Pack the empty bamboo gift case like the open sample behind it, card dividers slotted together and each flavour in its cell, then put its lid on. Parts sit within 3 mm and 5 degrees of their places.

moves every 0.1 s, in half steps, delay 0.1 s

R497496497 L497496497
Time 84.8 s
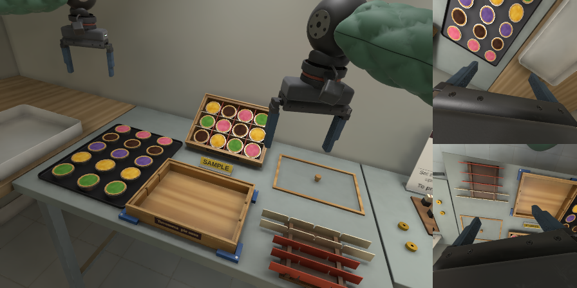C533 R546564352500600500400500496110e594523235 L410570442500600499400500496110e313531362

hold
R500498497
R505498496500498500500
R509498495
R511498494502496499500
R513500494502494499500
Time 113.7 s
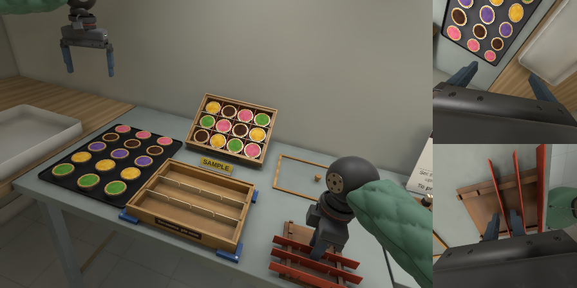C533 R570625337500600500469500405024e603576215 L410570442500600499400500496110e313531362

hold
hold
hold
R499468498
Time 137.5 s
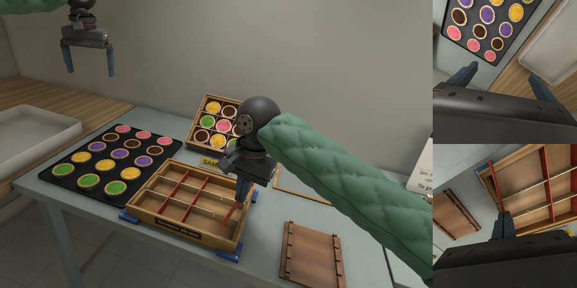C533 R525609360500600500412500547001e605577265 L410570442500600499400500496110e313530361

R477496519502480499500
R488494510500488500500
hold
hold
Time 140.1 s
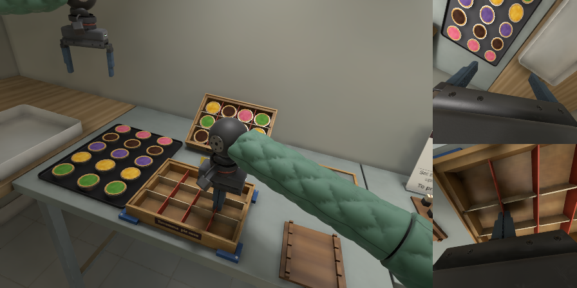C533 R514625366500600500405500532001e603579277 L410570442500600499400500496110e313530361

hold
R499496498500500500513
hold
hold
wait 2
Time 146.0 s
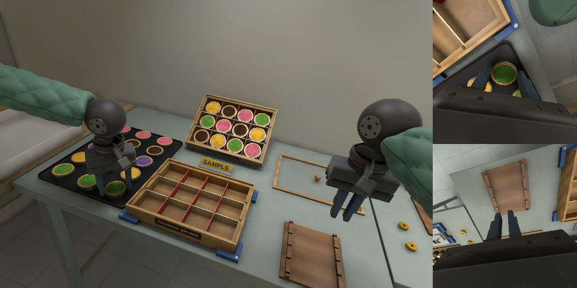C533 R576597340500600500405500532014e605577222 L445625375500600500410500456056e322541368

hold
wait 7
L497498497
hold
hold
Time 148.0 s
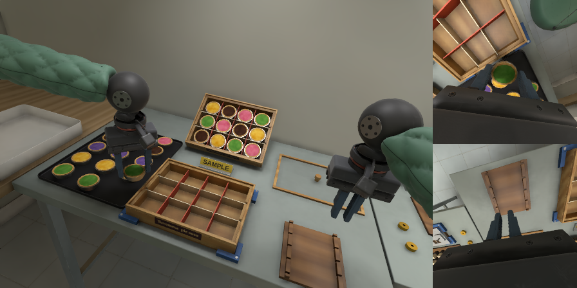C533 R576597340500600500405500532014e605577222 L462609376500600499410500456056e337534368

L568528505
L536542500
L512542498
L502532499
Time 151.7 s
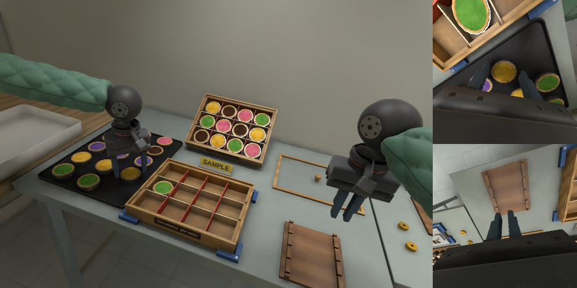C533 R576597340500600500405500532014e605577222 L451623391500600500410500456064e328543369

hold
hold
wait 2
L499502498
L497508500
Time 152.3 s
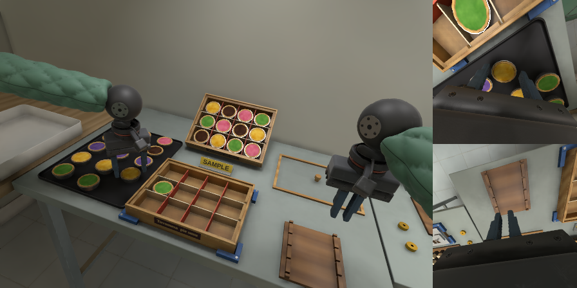C533 R576597340500600500405500532014e605577222 L451623391500600500410500456064e328542369

L497510500
L497508500
hold
hold
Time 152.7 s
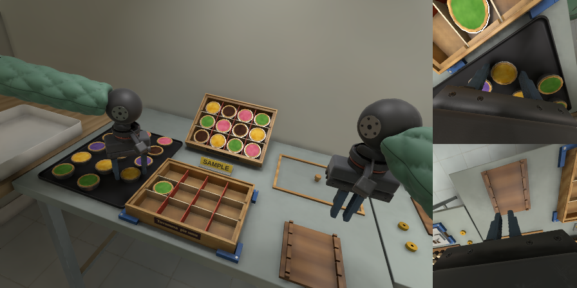C533 R576597340500600500405500532014e605577222 L451625391500600500410500456064e328544369

L500496497500500500497
hold
L499498498
L497498500502500499496
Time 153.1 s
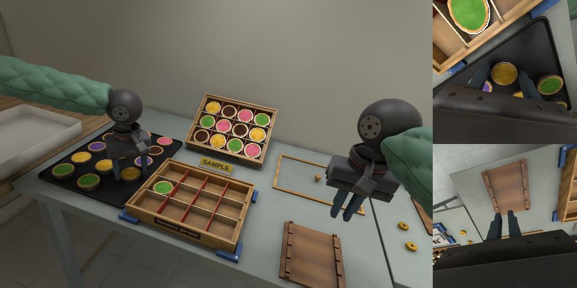C533 R576597340500600500405500532014e605577222 L451625391500600500410500456061e328544370

hold
L497496497500500500497
hold
L499496498500500500497
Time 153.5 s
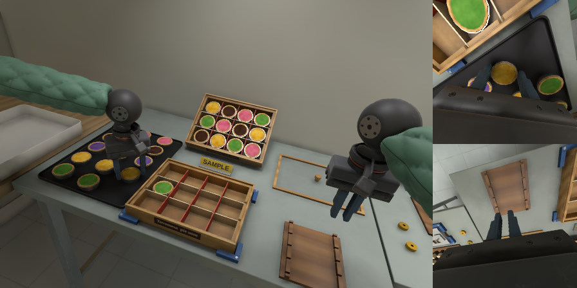C533 R576597340500600500405500532014e605577222 L451625391500600500410500456057e328544370

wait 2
L497498497500500500496
L497498497500500500509
hold
L499496498
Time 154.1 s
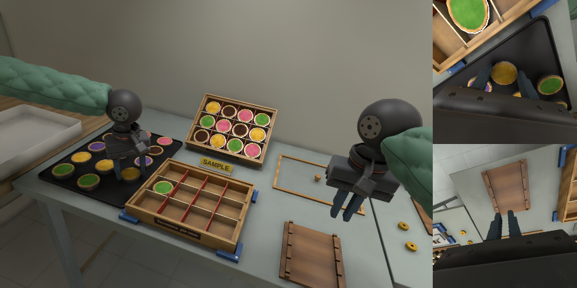C533 R576597340500600500405500532014e605577222 L451625391500600500410500456056e328544370

hold
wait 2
L499472498
L504444499
L526424500e535466495
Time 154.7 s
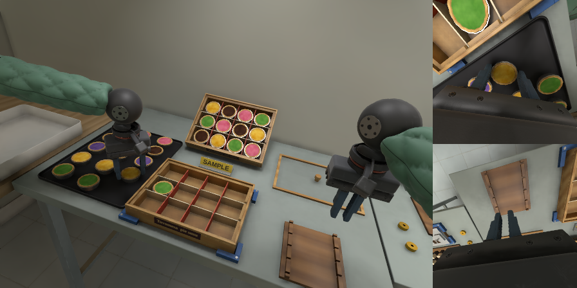C533 R576597340500600500405500532014e605577222 L451623391500600500410500456056e328543369

L553426499
L582452503
L603482504
L606502505e617516509
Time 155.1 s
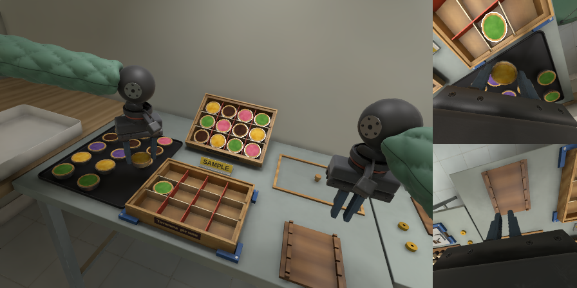C533 R576597340500600500405500532014e605577222 L462610391500600500410500456056e338537369

L599514502e612518505
L564532500
L528550500
L504546502502500499500
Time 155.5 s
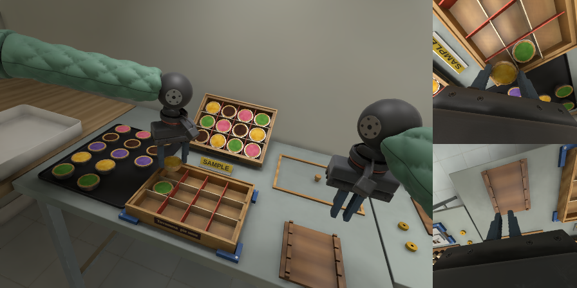C533 R576597340500600500405500532014e605577223 L482614393500600499410499456056e358540370

L499534498
L497514497
L499502498
hold
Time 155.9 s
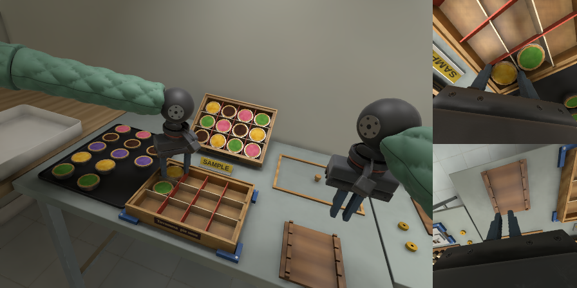C533 R576597340500600500405500532014e605577222 L482622393500600500410500457056e359545371

hold
hold
hold
hold
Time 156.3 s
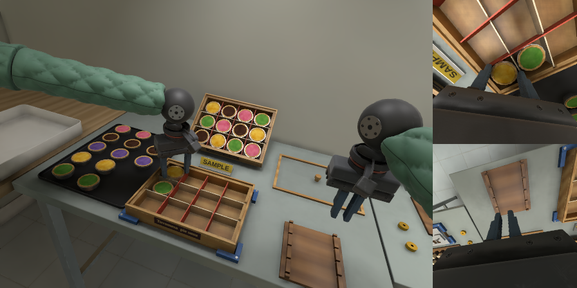C533 R576597340500600500405500532014e605577222 L483622393500600500410500456056e359545371

hold
hold
L497496497500500500510
L497496497500500500504
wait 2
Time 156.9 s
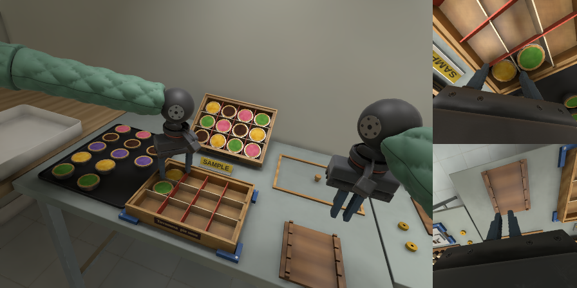C533 R576597340500600500405500532014e605577222 L482621393500600500410500456066e359545371

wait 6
L499496498
hold
hold
L495474507
L491454520e506484495
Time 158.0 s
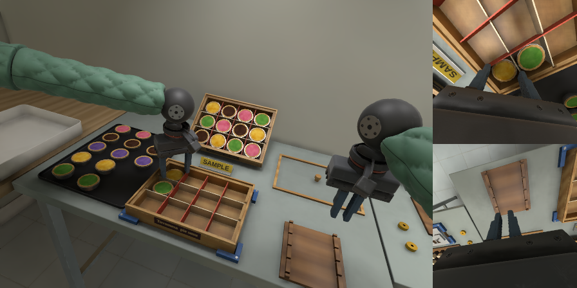C533 R576597340500600500405500532014e605577222 L482621393500600500410500457060e359545371

L482458551
L472474577500500500504
L464490593
L467496596e507524505
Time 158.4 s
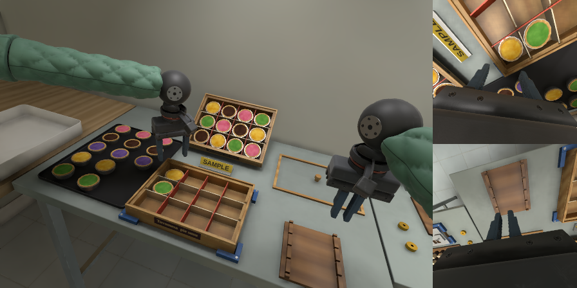C533 R576597340500600500405500532014e605577222 L478614406500600500410500456064e357543371

L465498594e514522504
L465498594e517526505
L466502592e521532507
L469508583e525534506
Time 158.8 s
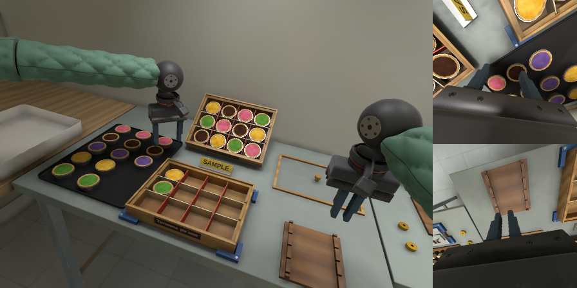C533 R576597340500600500405500532014e605577222 L471614427500600499410500457064e357546372

L474520567e528534506
L483528547
L492526522
L495522507
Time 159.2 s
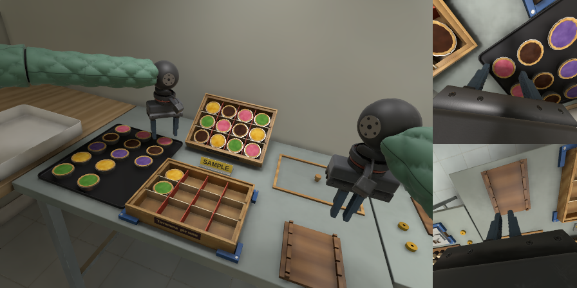C533 R576597340500600500405500532014e605577222 L467620440500600499410500456064e359552373

L497510500
hold
hold
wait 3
L499504498
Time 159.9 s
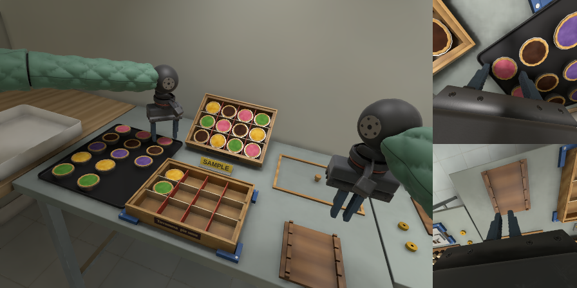C533 R576597340500600500405500532014e605577222 L467622440500600500410500456064e359554373

L499508498
L499510498
L499508498
hold
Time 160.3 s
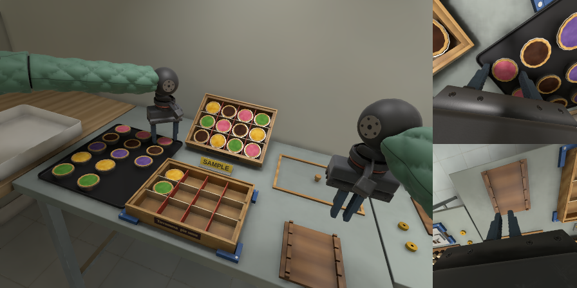C533 R576597340500600500405500532014e605577222 L467624441500600500410500456064e359555374

hold
L497496497502500499497
hold
hold
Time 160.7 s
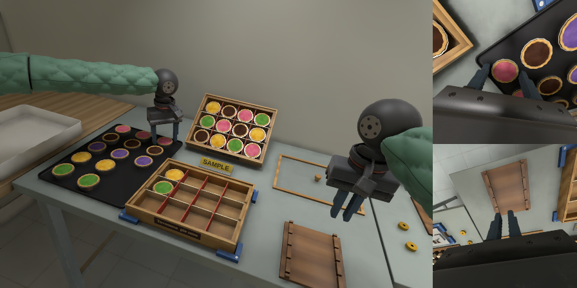C533 R576597340500600500405500532014e605577222 L467625441500600500410501456062e359555374

L499496498500500500497
hold
L499496498500500500497
hold
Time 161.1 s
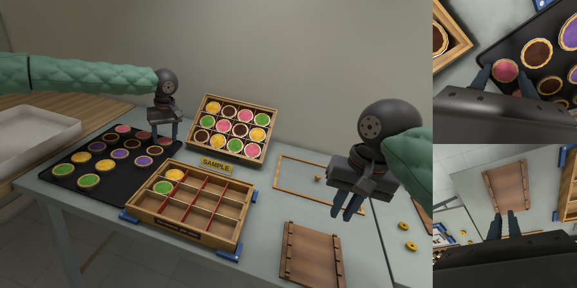C533 R576597340500600500405500532014e605577222 L467625441500600500410501456057e359555374

hold
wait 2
L497472497
L498448494e517484496
L505428478e518468493
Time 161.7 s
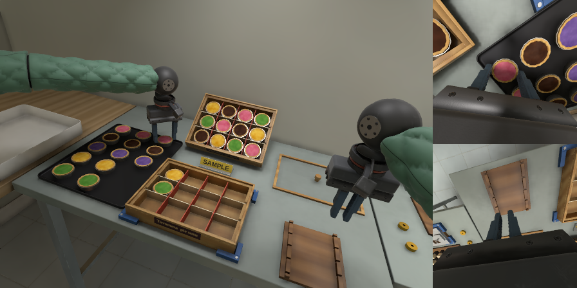C533 R576597340500600500405500532014e605577222 L467622441500600500410500456056e359555373

L515426458e514466492
L523444433e511474494
L530474412e509482495
L533494404e512488496
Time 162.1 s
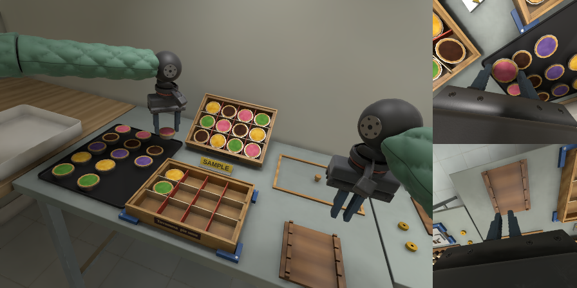C533 R576597340500600500405500532014e605577222 L471609430500600501410501456056e358546372

L535496400e515490496
L534496398e520490497
L534496398
L535498400
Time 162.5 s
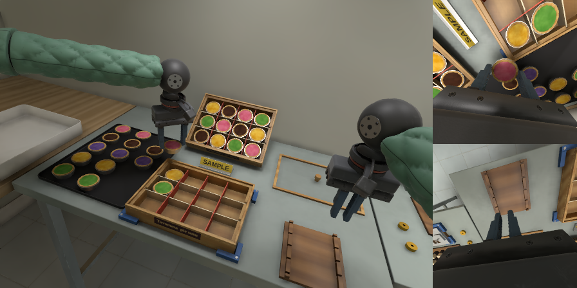C533 R576597340500600500405500532014e605577222 L478609409500600501410501456056e357541370

L535498400e533494497
L535498400e536490494
L533498404e536494494
L532508405e540502496
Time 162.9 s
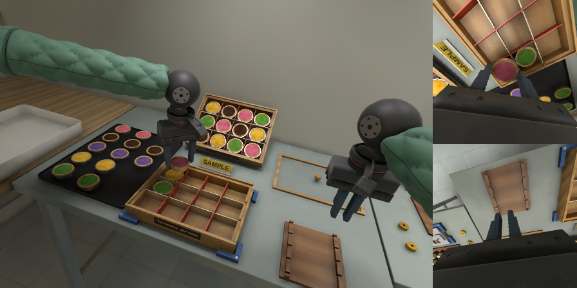C533 R576597340500600500405500532014e605577222 L486609388500600501410501456056e361537369

L527520419e540508499
L515536452e531522503
L505548481e523532507
L498542494
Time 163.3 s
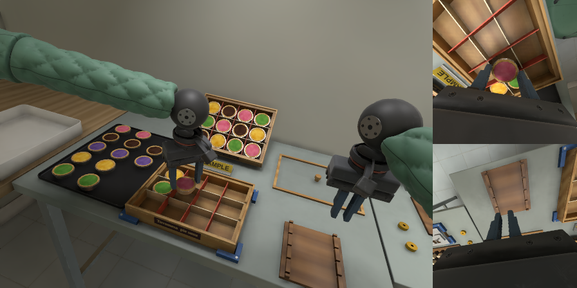C533 R576597340500600500405500532014e605577223 L492616374500600501410500456056e366537368

L497528497
hold
L499500498
hold
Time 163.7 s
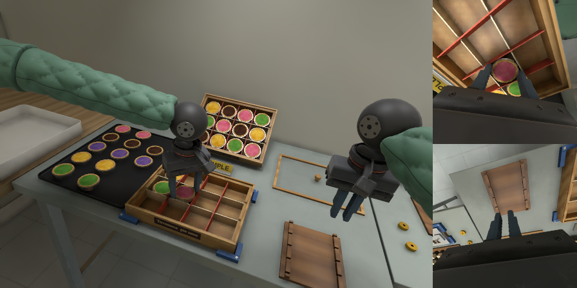C533 R576597340500600500405500532014e605577223 L492621374500600500410500456056e367541369

hold
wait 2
L499496498500500500504
hold
hold
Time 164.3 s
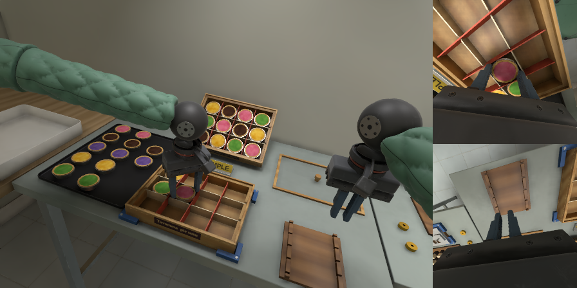C533 R576597340500600500405500532014e605577223 L492622374500600500410500456058e367541369

hold
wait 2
L491472508
L483452524
L466456553
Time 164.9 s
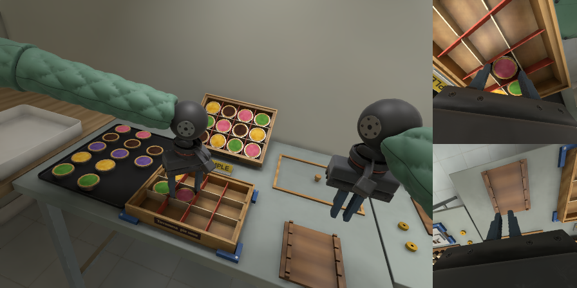C533 R576597340500600500405500532014e605577223 L491620375500600500410500456060e366540369

L449478577500500500504e469510507
L439492593e465514508
L438498596e468518508
L441498593e473524508
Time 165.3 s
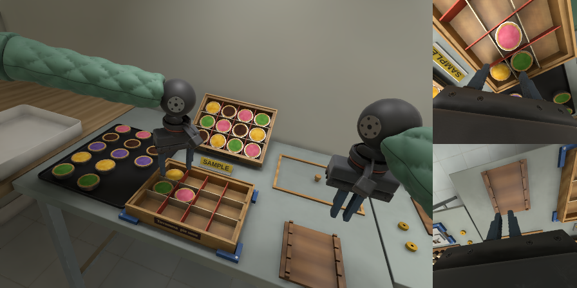C533 R576597340500600500405500532014e605577223 L482614390500600500410500456064e357540370

L441498593e478524508
L442502590e483526508
L445506588e486530508
L453516573e493530508
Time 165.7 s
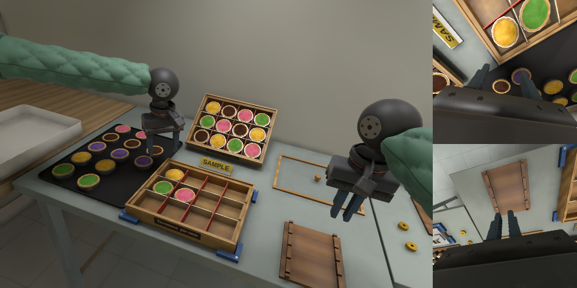C533 R576597340500600500405500532014e605577222 L469615410500600500410500456064e349543371

L464526552
L480528526
L490524510
L497512500
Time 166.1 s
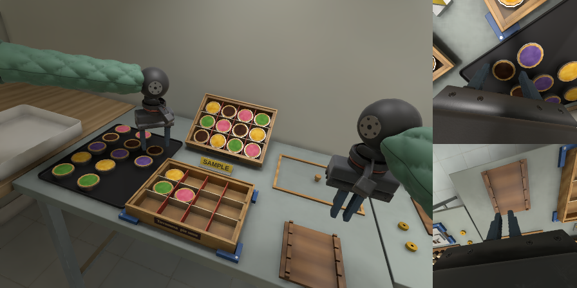C533 R576597340500600500405500532014e605577222 L462620423500600500410500456064e346548372

hold
hold
hold
hold
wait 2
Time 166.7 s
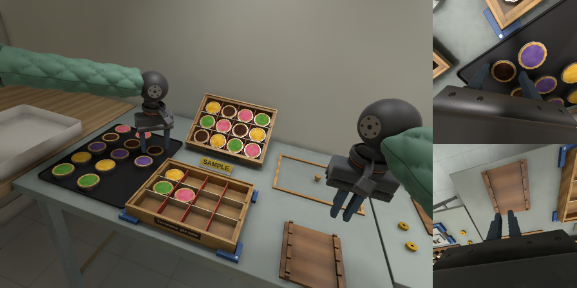C533 R576597340500600500405500532014e605577222 L462622423500600500410500456064e346549373

L499504498
L499510498
L499510498
L499506498
L499502498
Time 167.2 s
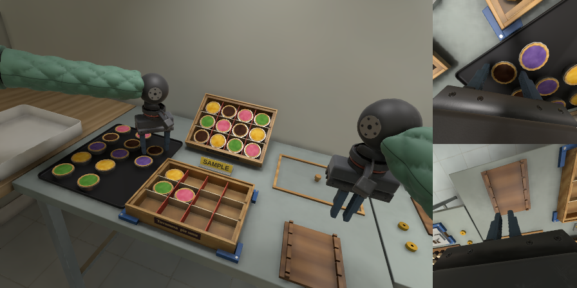C533 R576597340500600500405500532014e605577222 L462624423500600500410500456064e346550373

hold
L497498497500500500497
L497498497500500500496
hold
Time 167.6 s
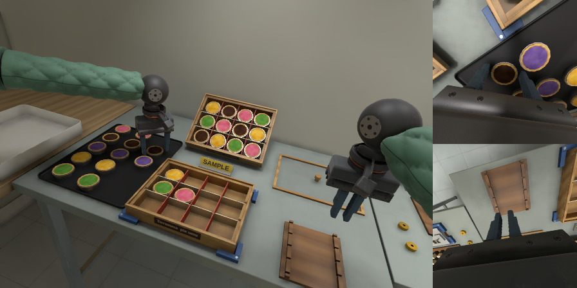C533 R576597340500600500405500532014e605577222 L462625423500600500410500456064e346551373

L499496498500500500497
hold
L499496498500500500497
hold
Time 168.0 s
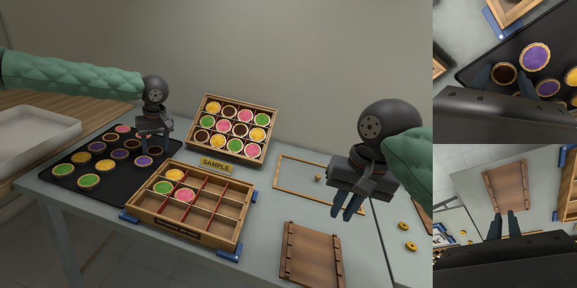C533 R576597340500600500405500532014e605577222 L462625423500600500410500456057e346551373

hold
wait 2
L497472497
L501446494e515480496
L515428483e525466493
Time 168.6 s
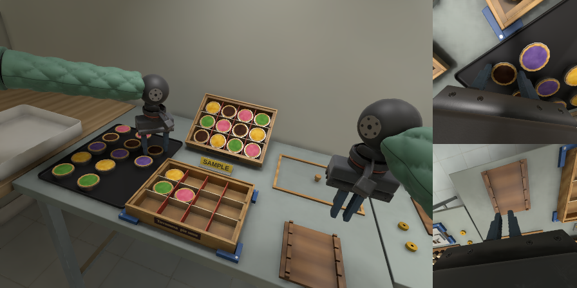C533 R576597340500600500405500532014e605577222 L462623423500600500410500456056e346550373

L531426465
L550446444
L566474432
L575492424e569496496
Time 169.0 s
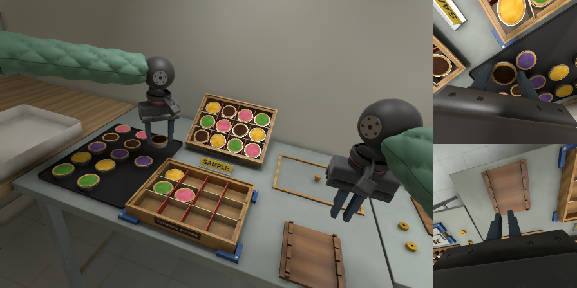C533 R576597340500600500405500532014e605577222 L468610416500600500410500456056e350542371

L576496422e572494494
L574498420e572498494
L573498421e572502494
L566506429e572508494
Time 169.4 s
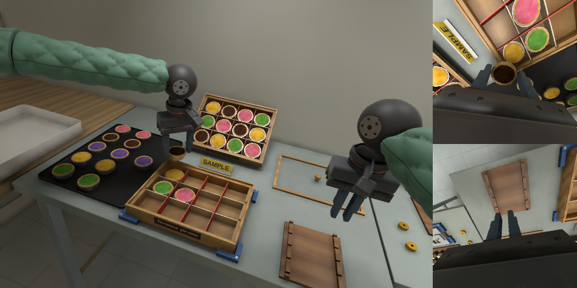C533 R576597340500600500405500532014e605577222 L485609400500600500410500456056e362539369

L558520435e567516495
L537538457
L515548483
L500544497
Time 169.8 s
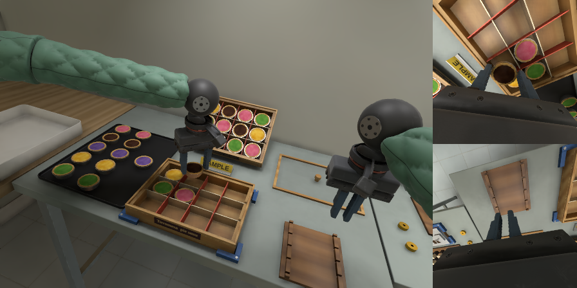C533 R576597340500600500405500532014e605577223 L497614388500600500410500456056e373540368

L497530497
L497512497
hold
hold
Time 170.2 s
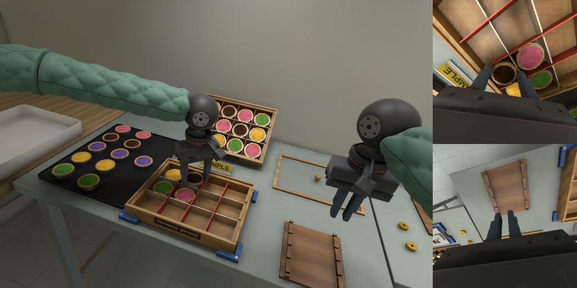C533 R576597340500600500405500532014e605577223 L498622387500600500410500456056e373545369

hold
L497496500
L498496501
hold
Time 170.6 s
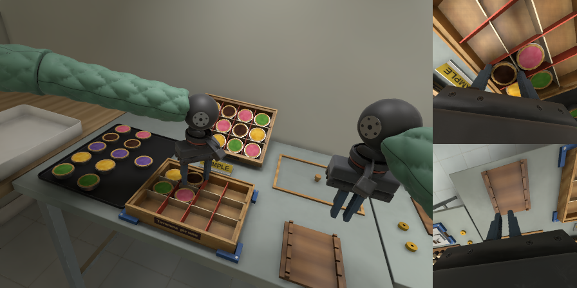C533 R576597340500600500405500532014e605577223 L498622387500600500410500456056e373545369

hold
L497496497
hold
L497496500500500500504
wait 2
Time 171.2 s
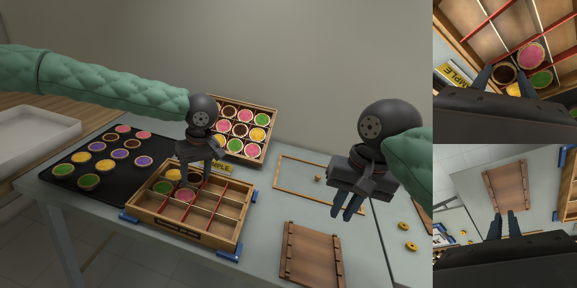C533 R576597340500600500405500532014e605577223 L497622388500600500410500456056e373545369

hold
hold
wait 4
L489474499
L476454502e489478496
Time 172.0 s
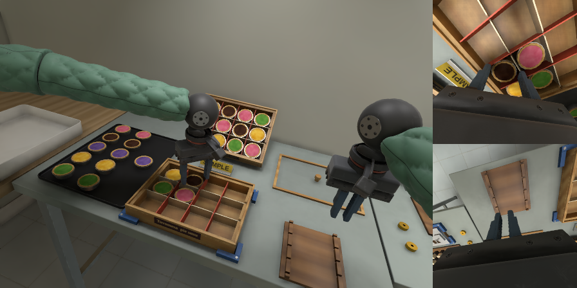C533 R576597340500600500405500532014e605577223 L497621388500600500410500456060e373545369

L445456508500502500500
L419474514500504500504
L401488518
L400496519500502500500e420502505
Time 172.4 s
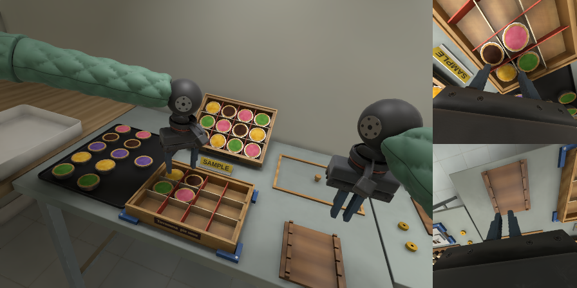C533 R576597340500600500405500532014e605577223 L484614390500600500409500458060e363540370

L401500518500504500500e422500501
L403498516
L400498516500504500500
L400498516e421506494
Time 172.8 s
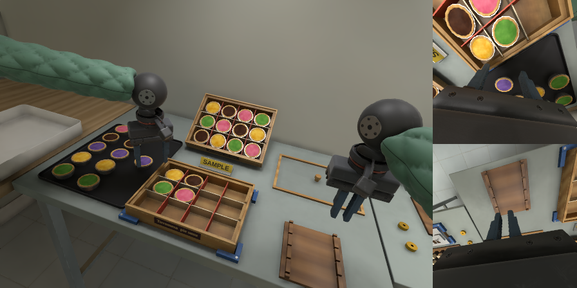C533 R576597340500600500405500532014e605577222 L463614394501600500408501460064e342539370

L397498518498502501500
L400498519500504503500
L406504517
L414508515500502500500e437514489
